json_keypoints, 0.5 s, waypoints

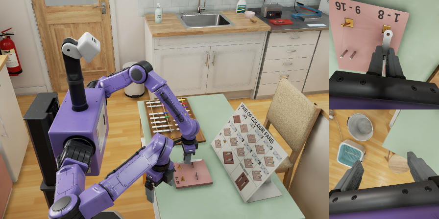R 383 -317 1051, 0 0 -100, 68 73 0, 94. L 522 33 864, 0 0 -100, -15 99 0, 13. Base. Camera 372 -1055 1910, 3 83 -56, 100 -3 1
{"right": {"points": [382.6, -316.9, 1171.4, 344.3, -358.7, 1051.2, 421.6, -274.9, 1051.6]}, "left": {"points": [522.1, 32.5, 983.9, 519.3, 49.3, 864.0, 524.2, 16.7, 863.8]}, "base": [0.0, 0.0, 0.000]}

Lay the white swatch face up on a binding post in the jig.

{"right": {"points": [382.7, -317.0, 1171.9, 344.7, -358.8, 1051.7, 421.3, -274.3, 1052.2]}, "left": {"points": [522.3, 32.1, 961.7, 520.7, 41.5, 841.6, 523.7, 21.7, 841.7]}, "base": [0.2, 0.0, 0.001]}
